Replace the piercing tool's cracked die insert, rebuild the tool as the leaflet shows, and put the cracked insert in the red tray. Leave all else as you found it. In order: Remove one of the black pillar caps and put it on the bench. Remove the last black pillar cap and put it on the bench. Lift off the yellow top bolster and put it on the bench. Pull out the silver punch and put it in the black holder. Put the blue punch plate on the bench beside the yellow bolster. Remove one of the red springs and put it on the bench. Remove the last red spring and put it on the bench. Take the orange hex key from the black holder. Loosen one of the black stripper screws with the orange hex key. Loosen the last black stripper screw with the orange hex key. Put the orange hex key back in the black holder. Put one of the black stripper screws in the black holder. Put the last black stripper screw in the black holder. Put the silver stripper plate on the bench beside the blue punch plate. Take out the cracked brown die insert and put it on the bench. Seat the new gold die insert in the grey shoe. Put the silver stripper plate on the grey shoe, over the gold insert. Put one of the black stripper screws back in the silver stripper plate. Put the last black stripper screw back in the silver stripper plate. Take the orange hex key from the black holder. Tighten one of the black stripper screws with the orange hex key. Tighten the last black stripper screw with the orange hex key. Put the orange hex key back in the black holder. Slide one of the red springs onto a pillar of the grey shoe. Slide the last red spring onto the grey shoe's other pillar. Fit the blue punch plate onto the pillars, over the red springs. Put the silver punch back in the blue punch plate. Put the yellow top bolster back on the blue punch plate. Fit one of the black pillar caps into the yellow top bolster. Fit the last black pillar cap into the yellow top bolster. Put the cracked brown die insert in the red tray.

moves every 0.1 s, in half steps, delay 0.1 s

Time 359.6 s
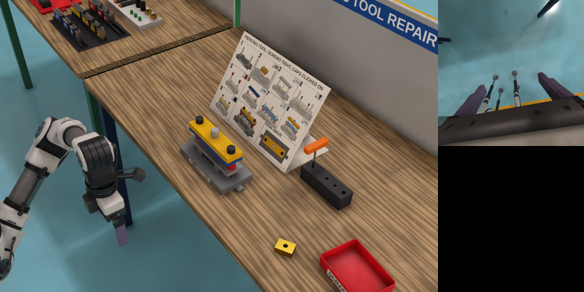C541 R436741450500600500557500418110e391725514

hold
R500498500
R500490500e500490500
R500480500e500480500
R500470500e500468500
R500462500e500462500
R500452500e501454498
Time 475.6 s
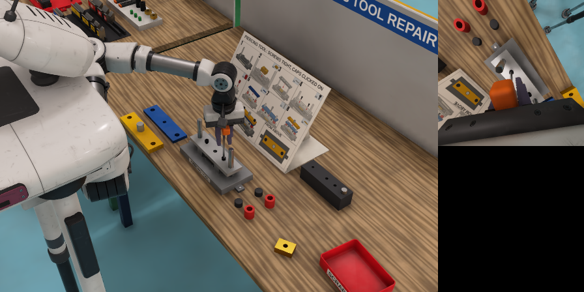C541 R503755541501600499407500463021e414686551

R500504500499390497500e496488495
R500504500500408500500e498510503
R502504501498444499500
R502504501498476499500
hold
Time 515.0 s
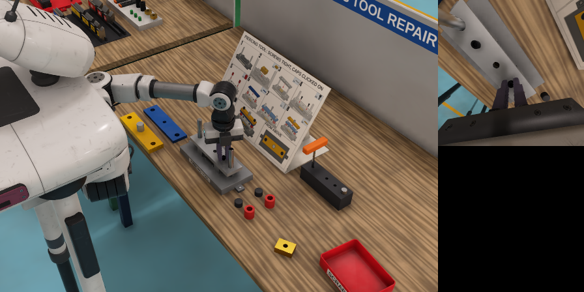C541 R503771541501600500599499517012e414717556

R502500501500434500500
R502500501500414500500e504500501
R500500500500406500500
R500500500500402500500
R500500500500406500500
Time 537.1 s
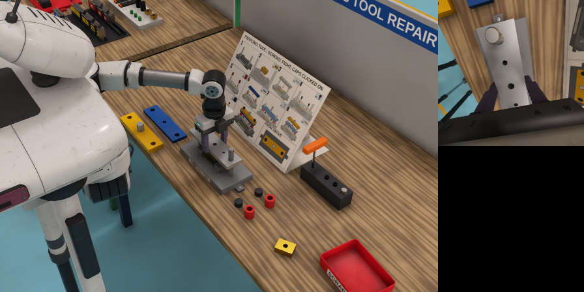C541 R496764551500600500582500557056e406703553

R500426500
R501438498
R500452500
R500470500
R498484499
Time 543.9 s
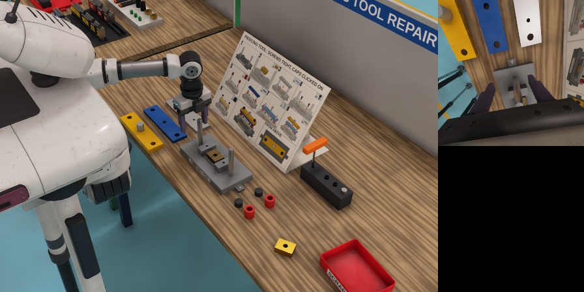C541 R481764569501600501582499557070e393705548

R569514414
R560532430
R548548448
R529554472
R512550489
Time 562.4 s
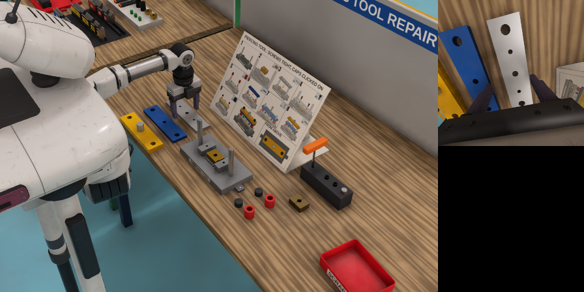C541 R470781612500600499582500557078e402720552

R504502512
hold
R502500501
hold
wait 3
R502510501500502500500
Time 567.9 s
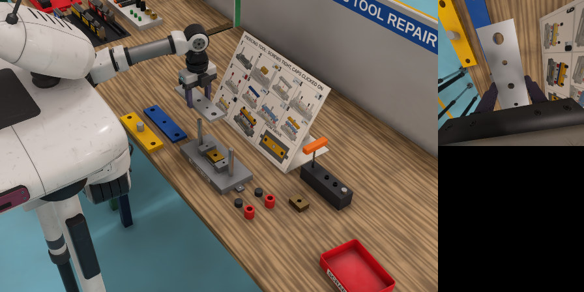C541 R486749577500600501582500557056e401703551

R544500387
R541500395
R536498408
R526496433
R518496456
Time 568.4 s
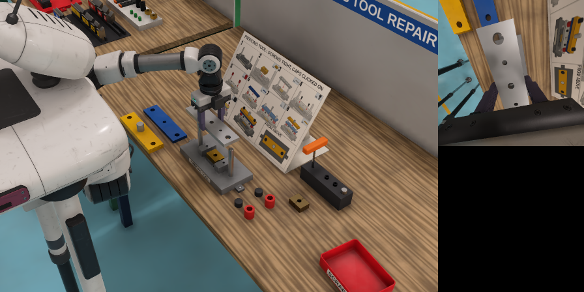C541 R495750554500600501583500556056e405702552

R509494480
hold
hold
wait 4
R498504499
R497514501
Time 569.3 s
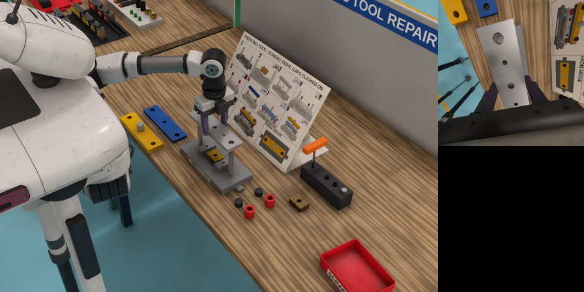C541 R496750551500600500583500556056e407702553

R497518501
R500514500
R500506500
hold
hold
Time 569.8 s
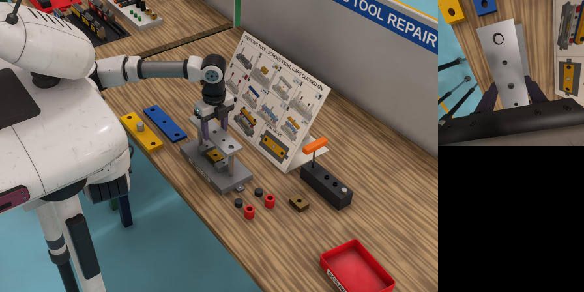C541 R496755551500600500583500556056e407704553

hold
R498506499
R498524499
R498548499e502534504
R500562500e499542504
R500564500e501536503
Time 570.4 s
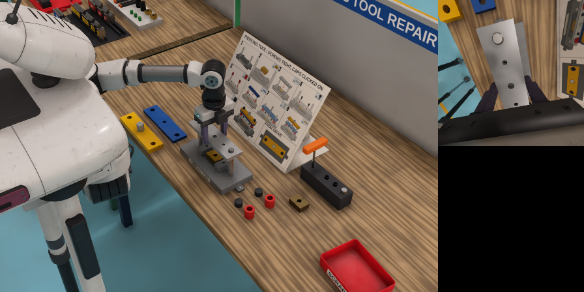C541 R496763551500600500583500556056e407710554

R500554500
R498534499
R498520499
hold
hold
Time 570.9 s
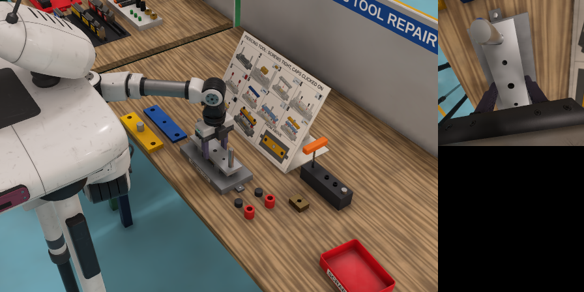C541 R496775551500600500583500556056e406715554

hold
hold
hold
R500494500
hold
hold
hold
R500500500500500500514
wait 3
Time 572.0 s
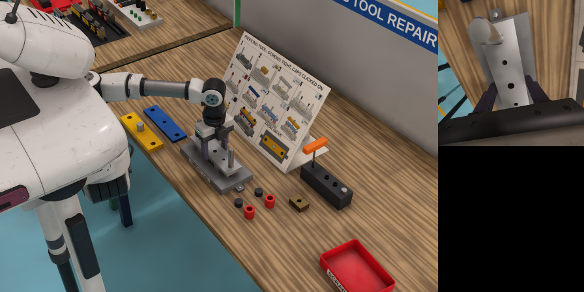C541 R496774551500600500583500556070e406715554

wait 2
R498496499
R500486500
R503470499
R508444498
R523424491
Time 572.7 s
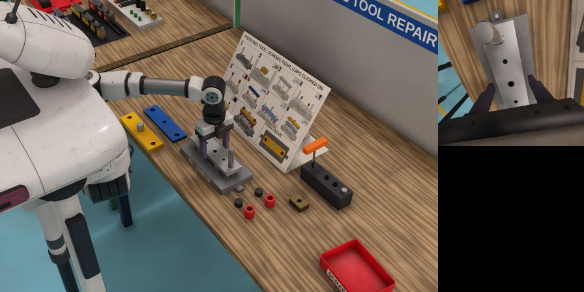C541 R496772551500600500583500556070e407713554

R549416482
R574426473
R592440469
R600454467
R604466465
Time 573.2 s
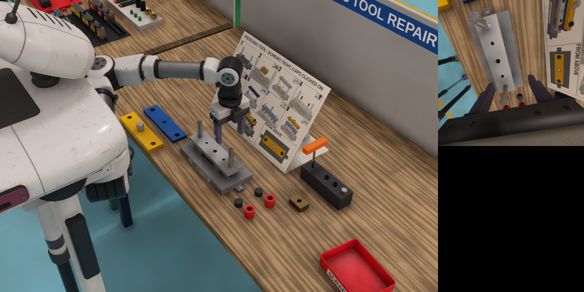C541 R513752545500600500583500556070e427701556

R608472463
R608476463
R608478463
R608480463
R609486461
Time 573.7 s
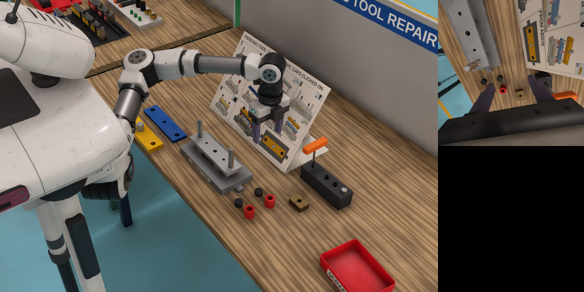C541 R540746536499600500583501556070e456697552

R611494462499500497500
R610506464
R606522466
R598544468
R581570473
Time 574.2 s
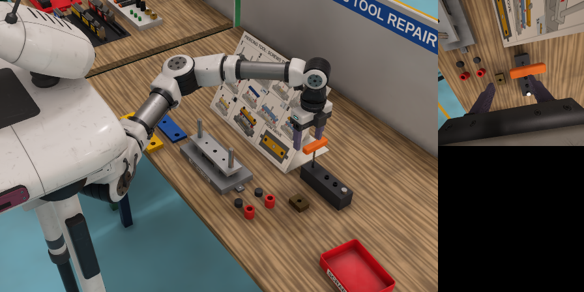C541 R567747527500600499583501556070e482699541

R561586481
R537594492
R518584498
R504562501
R500534500
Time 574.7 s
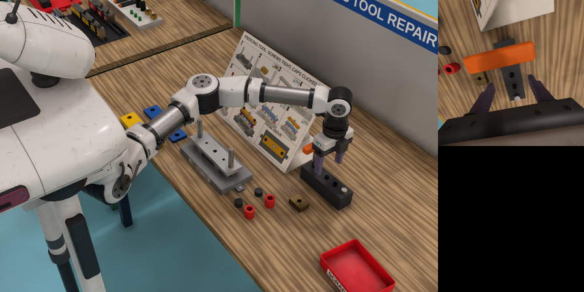C541 R579766523500600500583500556070e490708537

R499516502
hold
hold
hold
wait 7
R502510501
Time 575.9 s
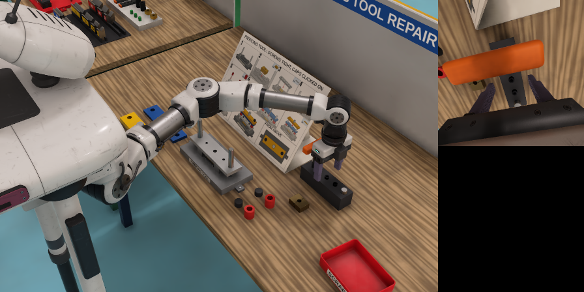C541 R579770523500600500583500556070e490710537

R503520502
R502524501
R500520500
R500512500
hold
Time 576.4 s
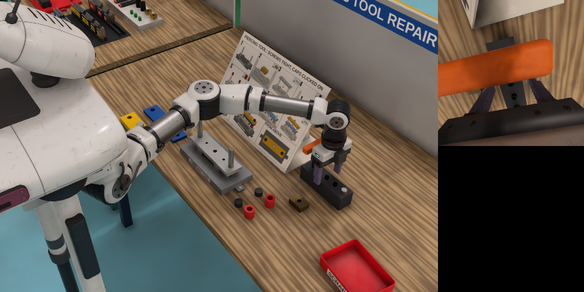C541 R579775524500600500583500556070e490712537

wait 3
R500500500500500500460
R500500500500500500460
R500500500500500500460
hold
hold
R500500500500500500460
R500500500500500500460
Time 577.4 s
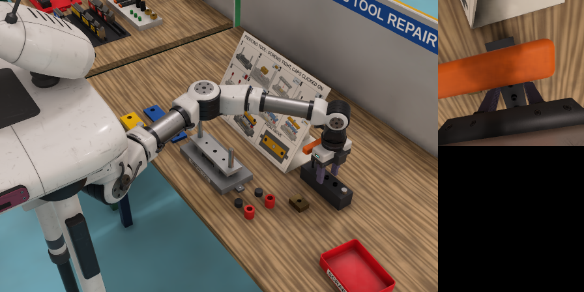C541 R579775524500600500583500556040e490712537

hold
hold
hold
R500494500
R498482499
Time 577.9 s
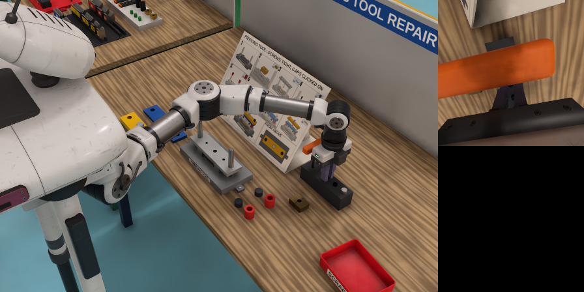C541 R579775524500600500583500556012e490712537

R498462499
R498442499
R496422502499498502500
R489408505499496502500
R472402510500492500500
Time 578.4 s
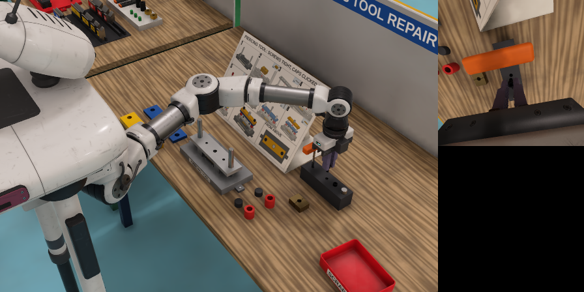C541 R578759524500600499582500557012e489704537

R449406521500484500500
R428420531500478500500
R413438538499474502500e422474543
R401458541499470502500e408478546
R396474542499468502500e402486544
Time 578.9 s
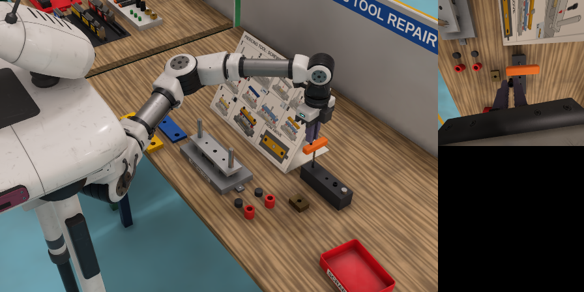C541 R560740531501600500569500572012e472694546

R392484545501466503500
R391494546499466502500
R392502547500466500500
R391508546499466502500
R391508546499466502500
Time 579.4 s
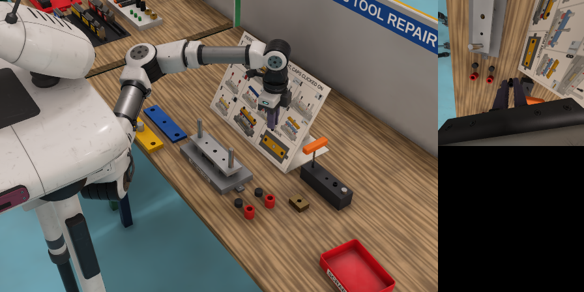C541 R533738543501600500545499589012e444693554

R391510546499466502500
R391510546499466502500
R393510546499468502500
R393514546500468500500
R395524544500468500500
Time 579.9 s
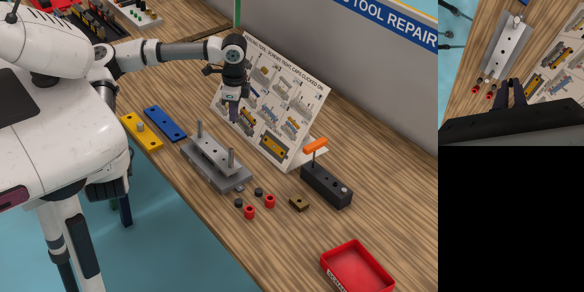C541 R505741554501600500518500598012e416694553

R408540539500472500500
R431558530499478502500
R458574519501486503500
R482584509
R496576502
